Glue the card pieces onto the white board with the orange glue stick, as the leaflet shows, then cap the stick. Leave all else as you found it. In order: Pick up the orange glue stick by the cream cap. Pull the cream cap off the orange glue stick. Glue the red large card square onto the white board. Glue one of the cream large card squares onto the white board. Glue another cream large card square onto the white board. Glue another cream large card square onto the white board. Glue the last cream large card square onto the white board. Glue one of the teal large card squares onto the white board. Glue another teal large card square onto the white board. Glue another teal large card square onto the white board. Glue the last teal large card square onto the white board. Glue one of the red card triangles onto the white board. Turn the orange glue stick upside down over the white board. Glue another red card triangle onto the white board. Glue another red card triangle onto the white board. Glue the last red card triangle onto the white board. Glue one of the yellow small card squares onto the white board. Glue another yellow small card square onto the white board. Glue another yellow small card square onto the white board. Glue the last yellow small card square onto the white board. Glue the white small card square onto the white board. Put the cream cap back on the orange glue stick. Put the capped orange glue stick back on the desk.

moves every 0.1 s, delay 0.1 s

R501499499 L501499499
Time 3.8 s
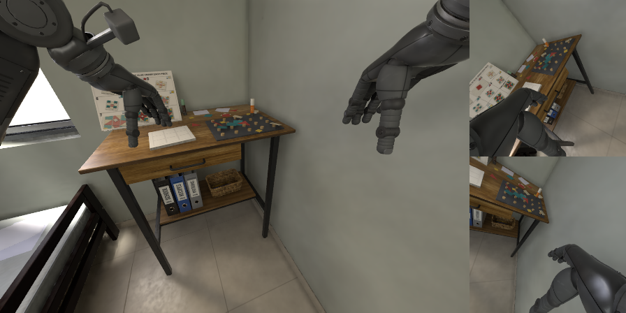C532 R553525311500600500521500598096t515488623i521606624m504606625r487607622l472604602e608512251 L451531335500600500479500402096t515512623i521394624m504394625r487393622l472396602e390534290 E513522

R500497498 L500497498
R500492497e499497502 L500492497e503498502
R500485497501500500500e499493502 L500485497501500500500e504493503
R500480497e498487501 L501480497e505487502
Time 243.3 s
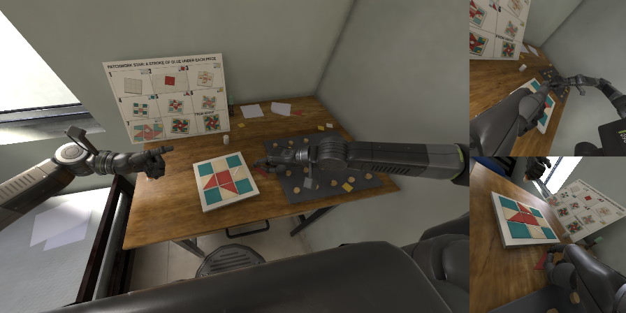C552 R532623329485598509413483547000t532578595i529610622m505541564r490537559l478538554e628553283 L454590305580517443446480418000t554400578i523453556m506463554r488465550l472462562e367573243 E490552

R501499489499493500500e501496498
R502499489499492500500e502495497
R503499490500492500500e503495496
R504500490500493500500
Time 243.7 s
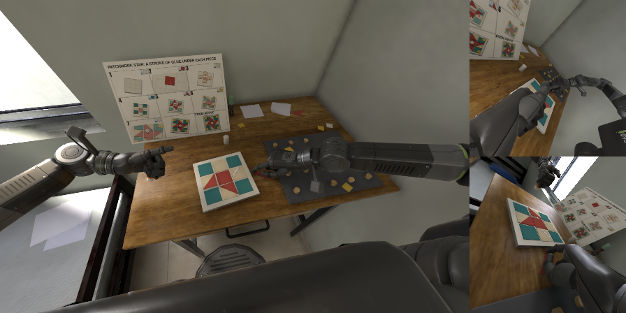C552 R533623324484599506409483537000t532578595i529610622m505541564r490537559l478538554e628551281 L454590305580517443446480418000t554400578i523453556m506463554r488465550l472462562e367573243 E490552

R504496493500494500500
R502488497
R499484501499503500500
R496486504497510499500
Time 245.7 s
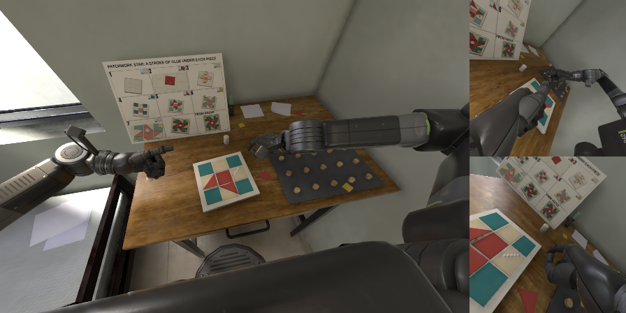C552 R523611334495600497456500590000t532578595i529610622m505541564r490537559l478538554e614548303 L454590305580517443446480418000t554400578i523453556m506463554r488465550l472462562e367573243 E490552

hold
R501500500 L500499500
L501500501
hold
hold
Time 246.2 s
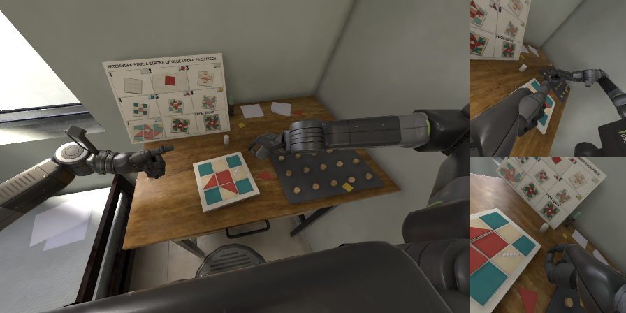C552 R523611334495600497455500589000t532578595i529610622m505541564r490537559l478538554e614548302 L454590305580517443446480418000t554400578i523453556m506463554r488465550l472462562e367573243 E490552

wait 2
Rt500494507i498500500
Rt497473523i493498501m501500503r500501501l501500501
Rt490436531i492496502m501501506r500501504l501500502
Rt488427523i491495503m501502509
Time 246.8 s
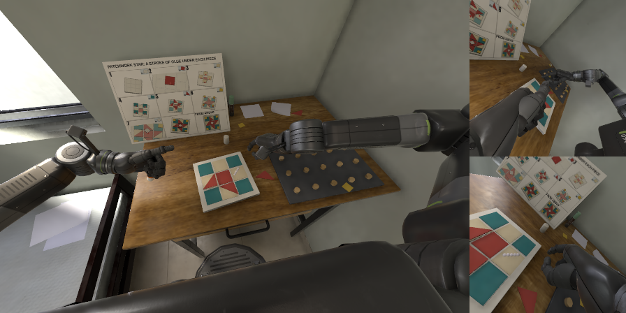C552 R523611334495600497455500589006t530553617i523608622m506541567r490538560l478538555e614548302 L454590305580517443446480418000t554400578i523453556m506463554r488465550l472462562e368573243 E490552

Rt486437507i493496502r500502506l501501504
Ri494499500m500502505
Rt494483496i497500500
Rm500501501
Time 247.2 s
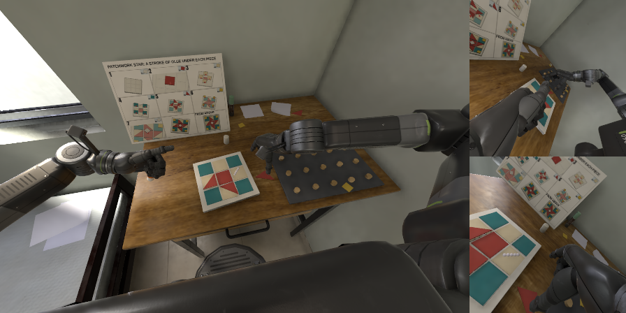C552 R523611334495600497455500589066t517493624i516604624m506543574r491540565l479538559e614548302 L454590305580517443446480418000t554400578i523453556m506463554r488465550l472462562e367573243 E490552

Rt499496499l500501501
hold
hold
R503501497500508500500t500507502i500498501
R505502495500515500500t500512502i500493502
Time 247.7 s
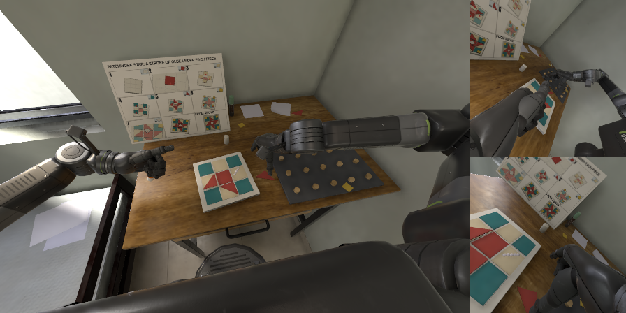C552 R523611334495600497456500590072t515488623i515605624m506543575r490540566l479539560e614548303 L454590305580517443446480418000t554400578i523453556m506463554r488465550l472462562e367573243 E490552

R505502494501520500500t500511501i500489501
R505501495501520499500t500510500i500488501
R504501495500520499500t500508496i500489495
R504503496500520500500t500510490i500489488e486502513
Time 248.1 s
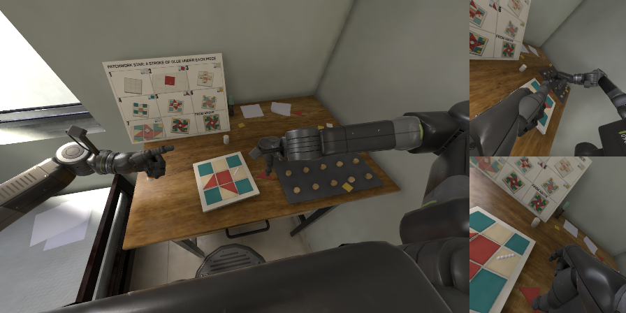C552 R525612332495600499482500598052t515501625i515592625m506544575r490540566l479539560e610550306 L454590305580517443446480418000t554400578i523453556m506463554r488465550l472462562e367573243 E490552

R504505495500519500500t501512483i501488483e486501513
R504506494500517500500t500509486i501489487e485503512
R502504496500511500500i501496493e490504508
Rt499504496i500497498e495505503
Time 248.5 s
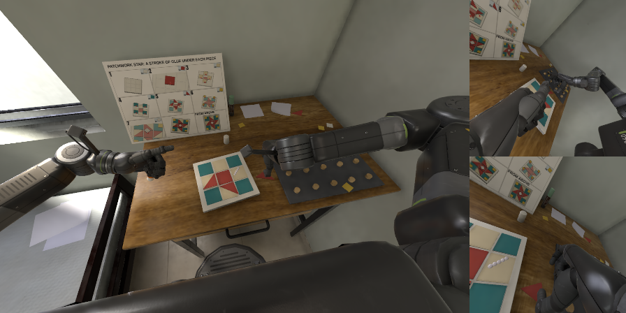C552 R527613331495600500504500600032t517514610i516578609m506544575r490540566l479539560e606550310 L454590305580517443446480418000t554400578i523453556m506463554r488465550l472462562e368573243 E490552

Rt500504498
R501500499t500501501i500497500m500500499l500500499
R501500499t500501500i500499500m500500499l500499500
Rt500502500i500498500l500500499
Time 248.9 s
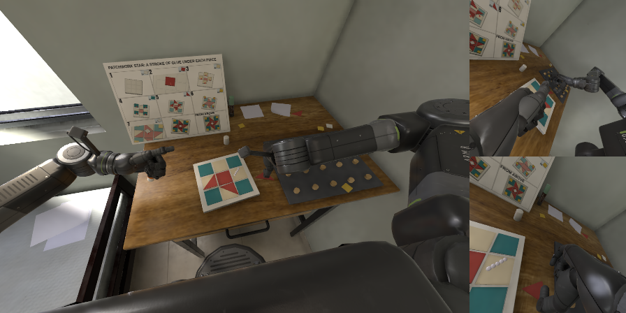C552 R527615330495600501508500600026t516518607i516575608m506544574r490540566l479539559e605553311 L454591305580517443446480418000t554400578i523453556m506463554r488465550l472462562e368573243 E490552

Rt501501499i500501500m500500501l500500501
R502504494m500500501
R504514485i500501500
R505520482
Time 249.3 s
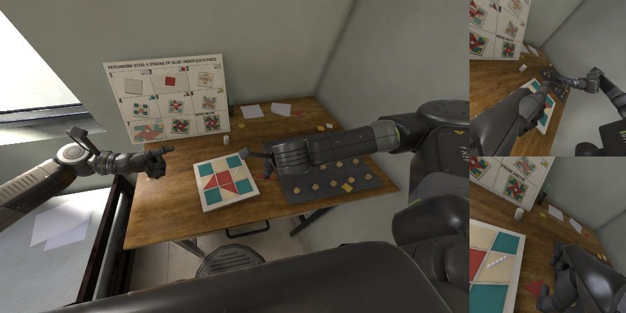C552 R527618328495600501508500600025t517519607i516575608m506544575r490540566l479539560e605554310 L454591305580517443446480418000t554400578i523453556m506463554r488465550l472462562e368573243 E490552

R503518489l500500499
R501513496
R500509500e497502502
R500505500
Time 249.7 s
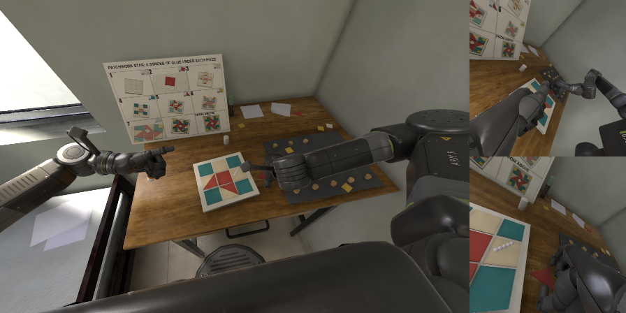C552 R528624325495600501508500600025t517519607i516575608m506544575r490540566l478539559e605558310 L454591305580517443446480418000t554400578i523453556m506463554r488465550l472462562e368573243 E490552

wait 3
R500500499
Rt500502500i500498500
Rt500505500i500495500
hold
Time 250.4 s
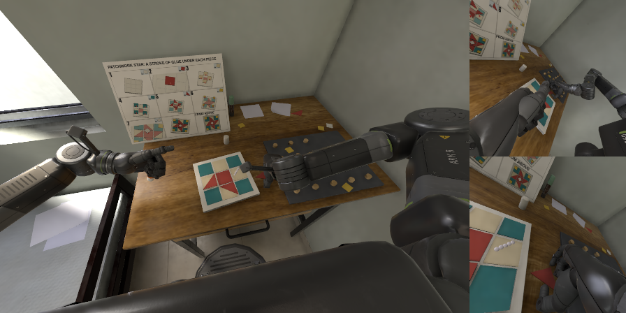C552 R528624325495600501508500600023t517520606i517573607m506544575r490540566l478539559e605557311 L454590305580517443446480418000t554400578i523453556m506463554r488465550l472462562e368573243 E490552

Ri500496500
R500500500i500496500
Ri500496500
R500499500t500499500i500499500
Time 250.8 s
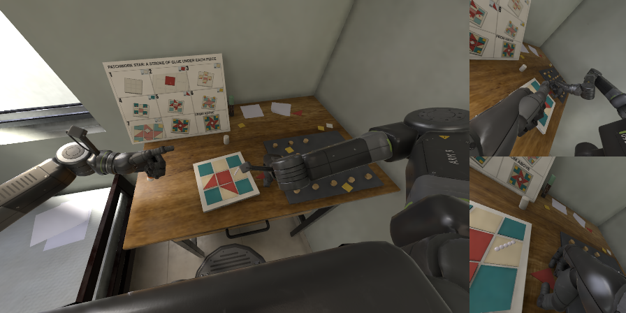C552 R528624326495600501508500600018t516523606i517569607m506544575r490540566l478539559e605557311 L454590305580517443446480418000t554400578i523453556m506463554r488465550l472462562e368573243 E490552

R501496500t500502499i500498499m500500498r500500498l501500499
R501491499m500500497r500500497l501500497
R501485499t501504499i501496499m500500497
R500483499m500500497r500500497
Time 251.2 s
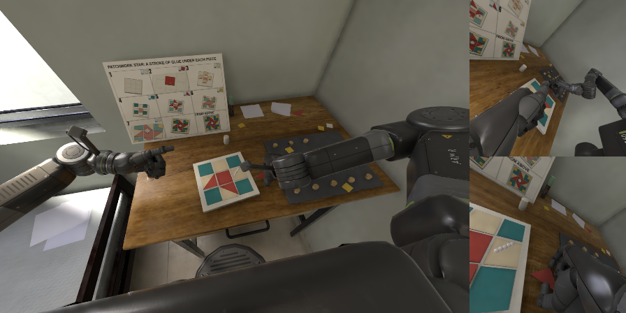C552 R528621325495600501508500600018t517524606i517569607m506544572r491540563l479539557e605556310 L454590305580517443446480418000t554400578i523453556m506463554r488465550l472462562e368573243 E490552

R500488500m500500497r500500497l500500498
R500494500m500500497l500500498
Rm500500497r500500497l500501498
hold
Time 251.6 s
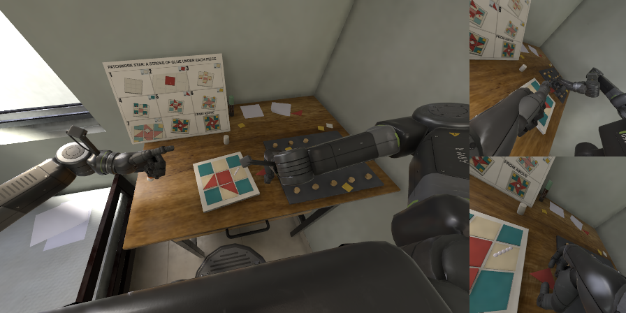C552 R528618326495600501508500600018t517524607i517569608m506544568r491540560l479539555e605555310 L454590305580517443446480418000t554400578i523453556m506463554r488465550l472462562e368573243 E490552

Rm500500497r499501498l500501498
R501495499
R500487499
R499481500500497500500m500501498r500501499l500501499
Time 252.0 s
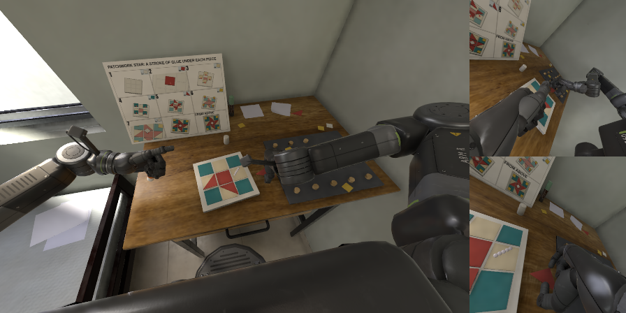C552 R528616325495600501508500600018t517524607i517569608m506544566r490541558l478541553e605554310 L454590305580517443446480418000t554400578i523453556m506463554r488465550l472462562e368573243 E490552

R496481501500492499500
R493486502500487499500
R490490502500484500500e505489497
R488493503500482500500
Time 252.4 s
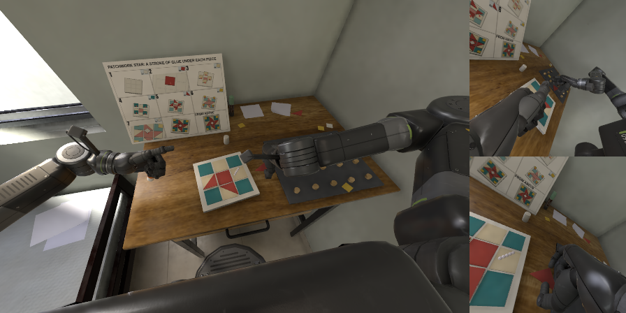C552 R525610326496600500492500600018t517524607i517569608m506545564r490541558l478541552e607549309 L454590305580517443446480418000t554400578i523453556m506463554r488465550l472462562e368573243 E490552

R487494503500481500500
R485495503500480500500
R483496503500480500500
R482497504500481500500
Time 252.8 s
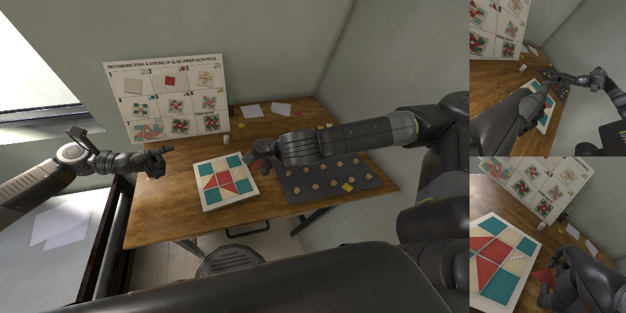C552 R519608328497600499466500594018t517524607i517569608m506545564r490541558l478541552e608547309 L454590305580517443446480418000t554400578i523453556m506463554r488465550l472462562e368573243 E490552

R481498504500481501500
R482499504500481501500
R482500504500481501500
R482501504500481500500e493496506
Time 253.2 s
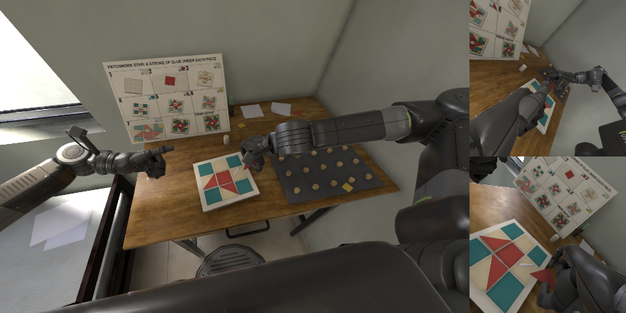C552 R511608329497600497442500582018t517524607i517569608m506545564r490541558l478541552e606547310 L454590305580517443446480418000t554400578i523453556m506463554r488465550l472462562e368573243 E490552

R482502504500481500500e491495507
R483503503500481501500e492495506
R484504503499481501500
R486505503499481500500
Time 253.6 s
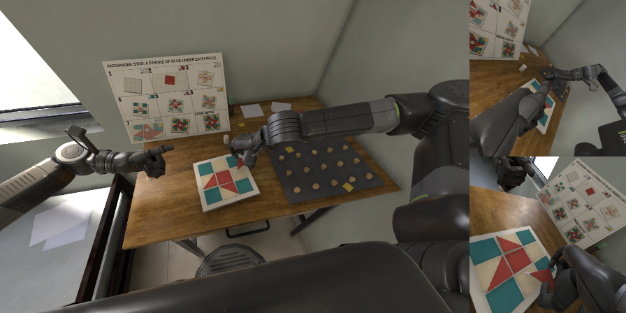C552 R505609331497600497425500566018t517524607i517569608m506545564r490541558l478541552e603545312 L454590305580517443446480418000t554400578i523453556m506463554r488465550l472462562e368573243 E490552

R488506503500481500500
R490508502500483501500
R492512501500485501500
R495511500500490501500
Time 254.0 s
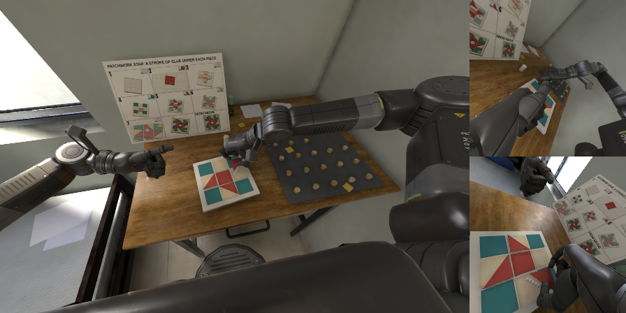C552 R499613332499600495410501543018t517524607i517569608m506545564r490541558l478541552e598545316 L454590305580517443446480418000t554400578i523453556m506463554r488465550l472462562e368573243 E490552

R498506500500495501500
hold
hold
hold
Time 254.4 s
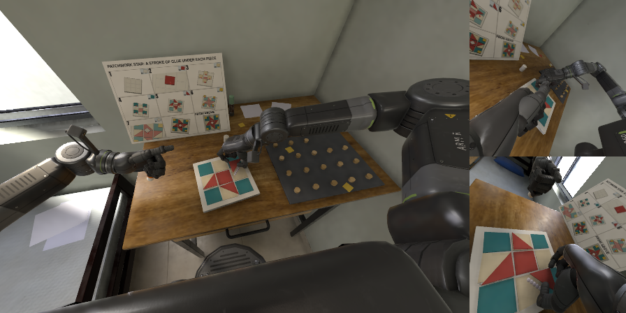C552 R498615332498600495408500539018t517524607i517569608m506545564r490541558l478541552e597546316 L454590305580517443446480418000t554400578i523453556m506463554r488465550l472462562e368573243 E490552

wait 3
R501498499
hold
hold
R501499499
hold
R502501496
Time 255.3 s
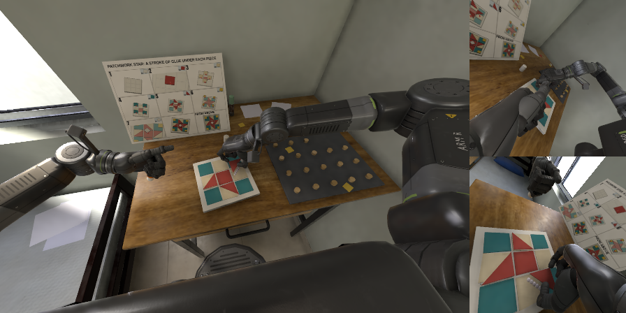C552 R498614332498600495408500539018t517524607i517569608m506545564r490541558l478541552e597546316 L454590305580517443446480418000t554400578i523453556m506463554r488465550l472462562e368573243 E490552

R503504490
R504506487
R504507488
R503507492500500501500
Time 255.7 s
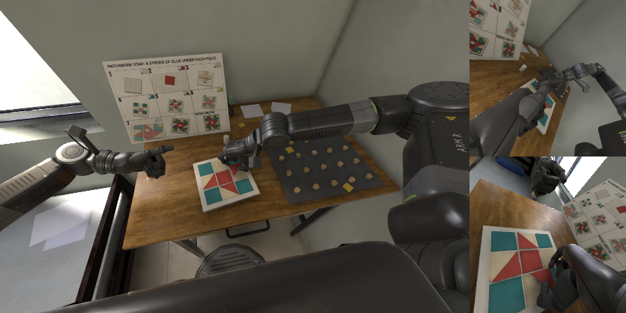C552 R499617328498600495408500539018t517524607i517569608m506545564r490541558l478541552e599548315 L454590305580517443446480418000t554400578i523453556m506463554r488465550l472462562e368573243 E490552

R501507495
R501505498
hold
R501500500t499502499i500497499
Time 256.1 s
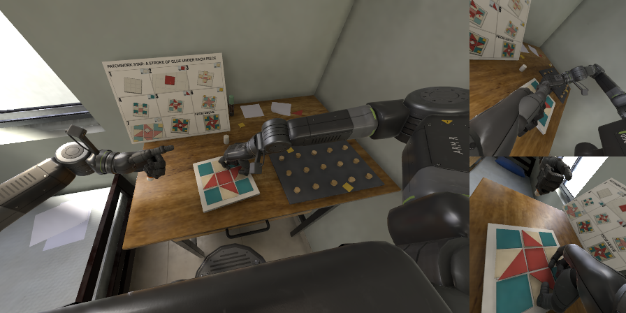C552 R500619327497600495408499539018t517524607i517569608m506545564r490541558l478541552e599549315 L454590305580517443446480418000t554400578i523453556m506463554r488465550l472462562e368573243 E490552

Rt499500500i500499500
Rt500499500i500501500
Rt500498500i500502500
Rt500497500i500503500
R500498499t499496500i499505500m500499504r500500502l500498502
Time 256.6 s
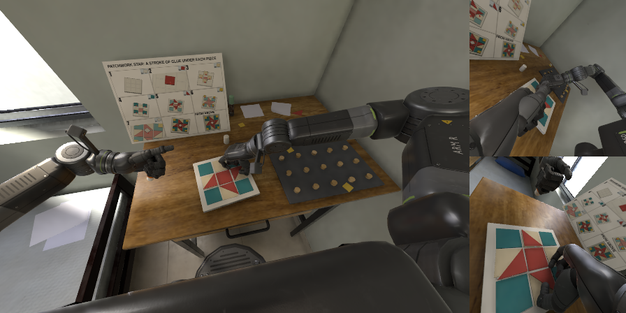C552 R500619328497600495408499539020t517522607i517570608m506545564r490541558l478541552e599549315 L454590305580517443446480418000t554400578i523453556m506463554r488465550l472462562e368573243 E490552

Rm500500506l500498503
Rm500500506r500499506l500499502
R501499499m500500506l500500502
Rr500499504
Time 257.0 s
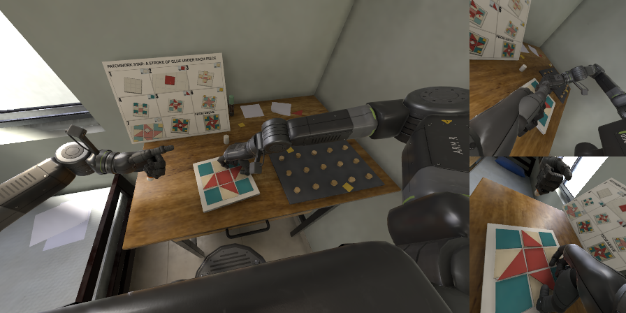C552 R499619327497600495408499539026t516519607i516575608m506544569r490541560l478540555e599549315 L454590305580517443446480418000t554400578i523453556m506463554r488465550l472462562e368573243 E490552

Rm500499503r500500502l501500502
R501498499r500500502
R502497498t501505500i501494500m500500501r500500502l501499504
R504496497t501511500i501489500
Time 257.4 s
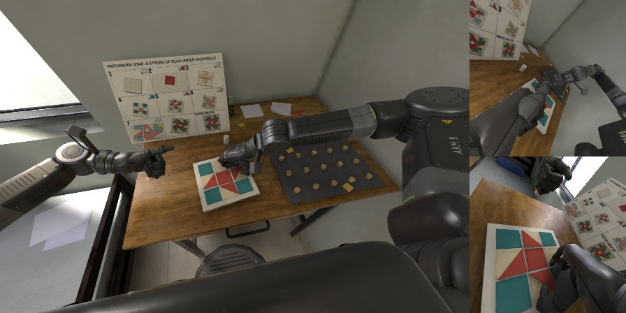C552 R500619327497600495408499539025t516519607i516575608m506543574r490540565l479540557e599549315 L454590305580517443446480418000t554400578i523453556m506463554r488465550l472462562e368573243 E490552

R505496497t501511500i501488500
Ri501488500
R502500498t501505500i501495500
R501504499t501504500i501495500e498499501
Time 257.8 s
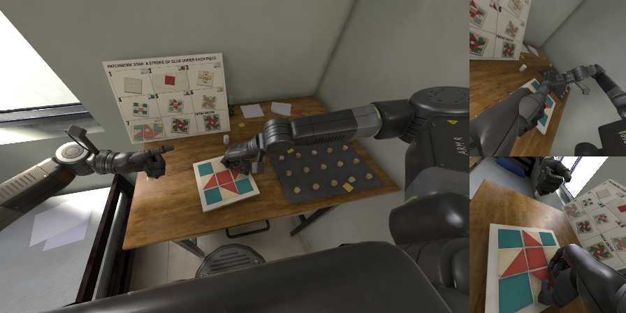C552 R501618327497600495408499539007t517530607i518561608m506544574r490540566l479539560e600549314 L454590305580517443446480418000t554400578i523453556m506463554r488465550l472462562e368573243 E490552

R500506499t500505500
Rt499496499i500496499l500500499
Rt500499498i501495498m500500497r500500497l500500498
Rl501500497
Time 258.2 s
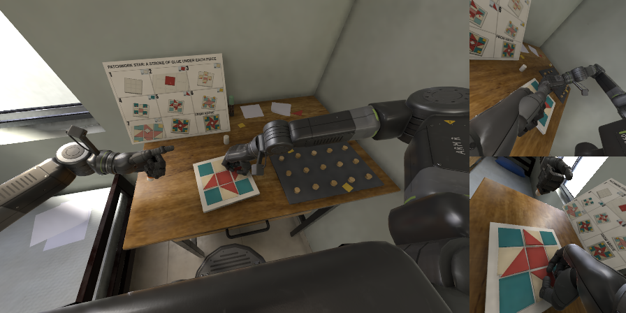C552 R501619327497600495408499539002t517534606i519558608m506544574r490540566l479539560e600549315 L454590305580517443446480418000t554400578i523453556m506463554r488465550l472462562e368573243 E490552

Rm500500497r500500497
Rt500501500i500499500m500500497r500500497l501501497
Rt500501500m500500497r500500497
R501500499t500501500m500500497r500500497l500500498
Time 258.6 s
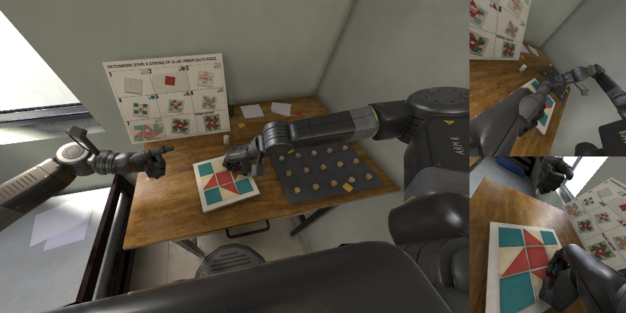C552 R501620327497600495408499539001t518533605i520553606m506544570r490540562l479539556e600549315 L454590305580517443446480418000t554400578i523453556m506463554r488465550l472462562e368573243 E490552

R501501499t500501500m500500497r500500497l500500498
Rt500501500m500500497r500501498
Rl500501498
Rm500501498r499501499
Rr499501499l500501499
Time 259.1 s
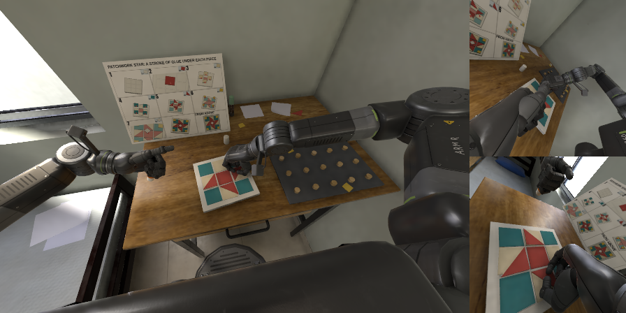C552 R501620327497600495408499539000t518534605i519553606m506544565r490541558l479540553e600549315 L454590305580517443446480418000t554400578i523453556m506463554r488465550l472462562e368573243 E490552

Rl500501499
R501500499r500501499 L504499500
R501493499r500501499 L520499505501500498500
R503484501 L539499510502500495500
R510479510500503500500t500502502i499504502m500500506r500499505l500499504 L551498513503500492500
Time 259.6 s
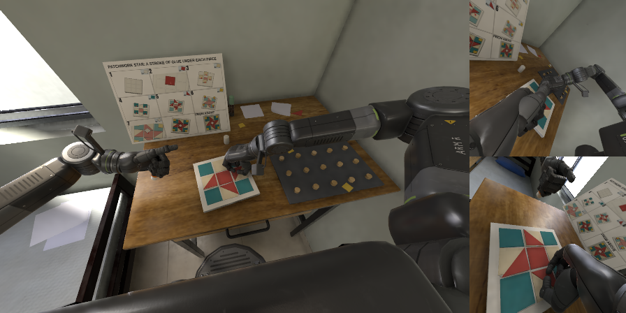C552 R501617327497600495408499539000t518534605i519553606m506545565r490542557l478541552e601548314 L461590307580515443445482418000t554400578i523453556m506463554r488465550l472462562e370576248 E490552

R519479520500507500500t500499501i499507501 L555498514504499490500
R529484530500510500500t500492502i498512501m500499505l500499504 L554497514505499489500e526528530
R536487537500512500500t499487501i498515500m500500502r500500502 L554497514505499489500e530528531
R539491541500512499500t499486501i498515500m500500502r500500502l500500502 L554499513505499488500
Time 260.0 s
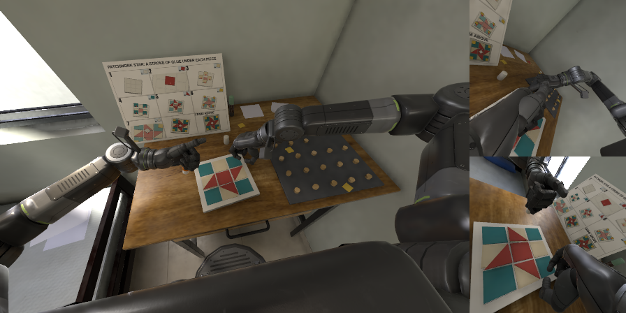C552 R511611338497600495413499550011t518528607i518565608m506544571r490541563l478540556e607544308 L483589313582507443443496418000t554400578i523453556m506463554r488465550l472462562e380588260 E490552

R540493542500511499500t499490500m500500504r500500502 L552502513505499487500e544542521
R539494543501510499500t499495499r500500502 L544507511505499487500
R539495542501510500500r500500502l501500501 L532511508505499489500
R539496542500510500500 L518509503503499493500
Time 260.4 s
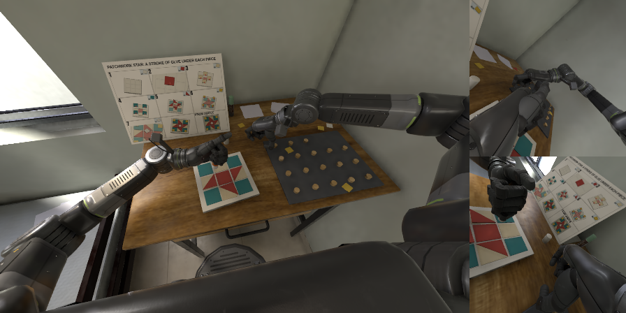C552 R526609355497600496421500562026t516519606i516575608m506544574r490541565l478540558e613544303 L500592318583496444444511418000t554400578i523453556m506463554r488465550l472462562e396603266 E490552

R539496542500509500500e503498496
R538497542500509499500l500499501e501499499 L499499499
R538497542501509499500e499501501
R539498543501509499500
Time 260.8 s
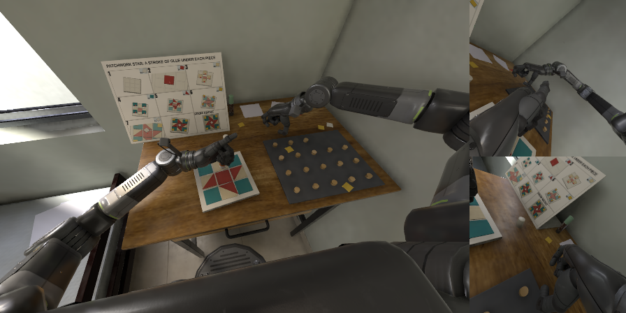C552 R542607373496600496430500571026t516519606i516575608m506544574r490541566l478539559e614545302 L502592318583495444445513417000t554400578i523453556m506463554r488465550l472462562e399605266 E490552

R539500542501509499500
R539499542500509500500
R538500541500509500500
R538501542501510500500
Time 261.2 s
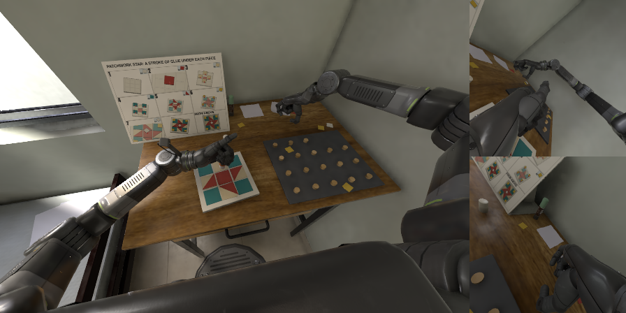C552 R558608390496600496439501580026t516519606i516575608m506544574r490541566l478539559e610547305 L502592318583495444445513417000t554400578i523453556m506463554r488465550l472462562e398605266 E490552

R538501542501511499500
R538503542501512499500e476506521
R537504541500512499500
R532507535501512499500
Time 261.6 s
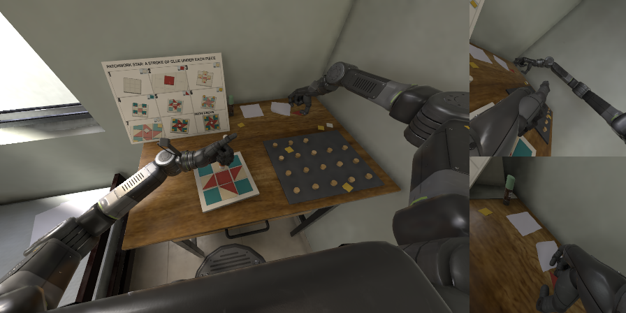C552 R574610408495600497453501588026t516519606i516575608m506544574r490541566l478539559e601550313 L502592318583495444445513417000t554400578i523453556m506463554r488465550l472462562e398605266 E490552

R524509527501510499500
R513507515501506499500
R504503505
hold
